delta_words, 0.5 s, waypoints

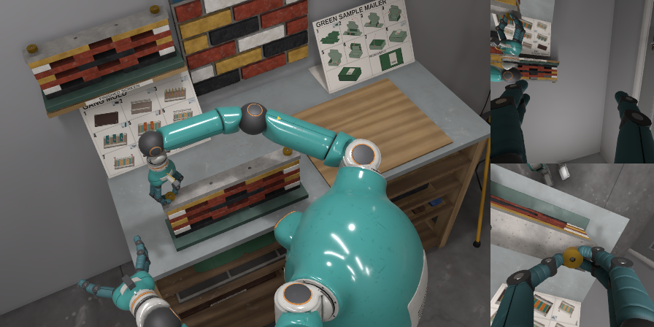R -355 1203 921, 0 100 0, -70 0 -72, 20, tips 0 -20 144, 12 17 146, -12 17 146. L -396 960 551, -62 24 74, -77 0 -64, 126, tips 0 75 145, 12 -74 147, -12 -74 147. Base. Camera 1421, -8 76 65, 99 10 0

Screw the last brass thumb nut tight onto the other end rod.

R up 1 cw 68 close 14t500530484i500475488m500475488 L right 0 tipaway 0 B500500500
